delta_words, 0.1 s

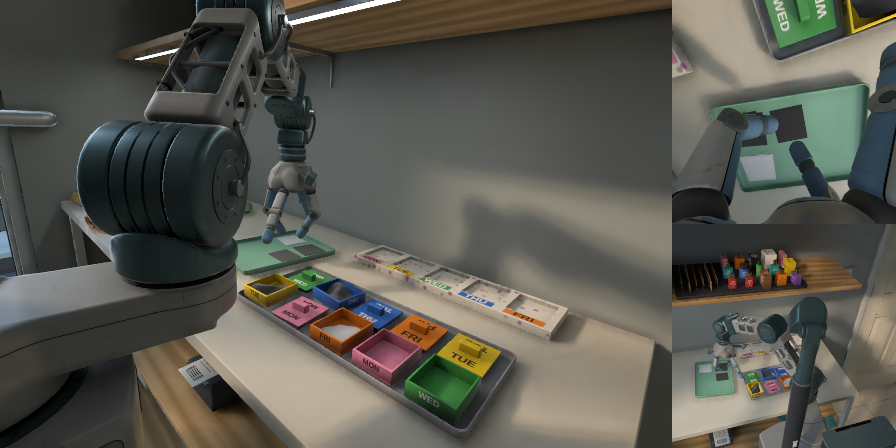R -93 249 782, 0 100 -1, -96 0 27, 27, tips 0 -23 158, 124 0 138, 0 23 158, -124 0 138. Base. Camera 1102, 1 28 96, 100 -5 0

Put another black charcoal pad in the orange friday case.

R left 11 down 10 away 30 tipaway 1 ccw 7 open 1t500501500i500500500m500500500r500500500 B500500500
